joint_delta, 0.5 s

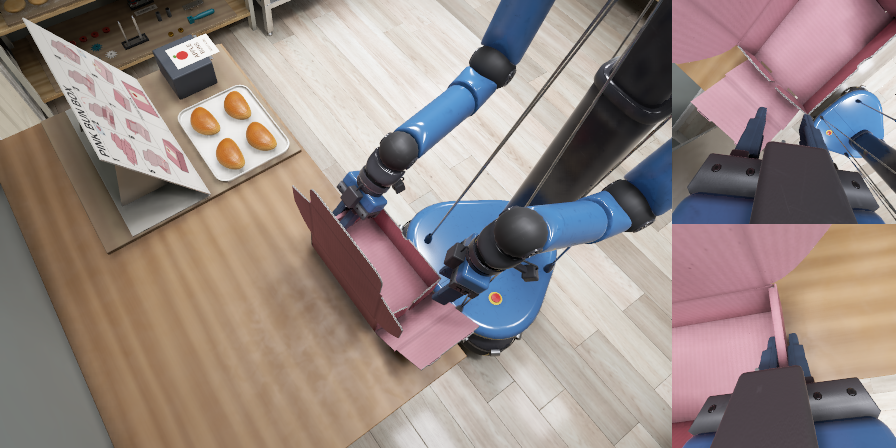R joints -14 6 91 -10 -63 13, 596 -120 937, 60 -1 -80, 4 -100 4, 15. L joints -8 9 111 5 -104 -44, 519 131 1026, 26 -13 -96, -80 -59 -14, 48. Torso joints 801. Base. Camera 868 264 1866, -26 -37 -89, -84 53 2

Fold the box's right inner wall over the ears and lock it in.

R498504451487535509497 L558237675449805872509 T499 B500500500
